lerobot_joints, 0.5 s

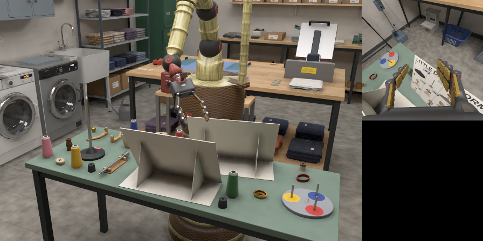R joints -24 24 25 96 88 34 62, 597 420 332, 19 70 -69, 92 -38 -13, 84. Torso joints 372. Base. Camera 1533 1287 805, -66 -67 -35, -71 70 1
{"j1.pos": -23.7, "j2.pos": 23.8, "j3.pos": 25.1, "j4.pos": 96.3, "j5.pos": 88.1, "j6.pos": 34.4, "j7.pos": 62.2, "grip.pos": 63, "t1.pos": 371.8, "forward.pos": 0.0, "left.pos": 0.0, "turn_left.pos": 0.0}

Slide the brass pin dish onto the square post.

{"j1.pos": -36.3, "j2.pos": 25.6, "j3.pos": 26.1, "j4.pos": 95.0, "j5.pos": 89.7, "j6.pos": 26.0, "j7.pos": 63.2, "grip.pos": 63, "t1.pos": 371.7, "forward.pos": 0.0, "left.pos": 0.0, "turn_left.pos": 0.0}
